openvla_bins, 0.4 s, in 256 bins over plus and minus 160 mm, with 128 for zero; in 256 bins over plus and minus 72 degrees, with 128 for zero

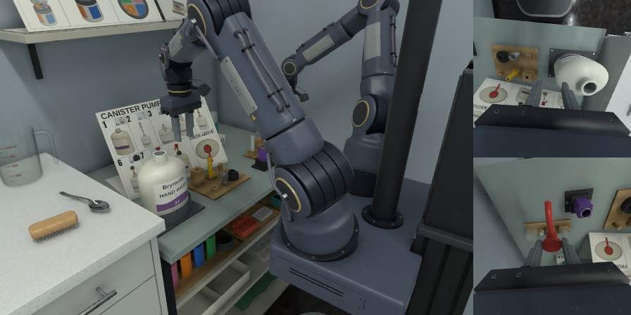R 145 -148 1309, -23 76 60, -65 34 -68, 36. L -152 -65 980, 1 90 43, -64 34 -69, 36. Base. Camera 599, -2 -90 -43

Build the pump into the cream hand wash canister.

128 128 128 128 128 128 1 177 130 181 127 128 128 100 128 128 128
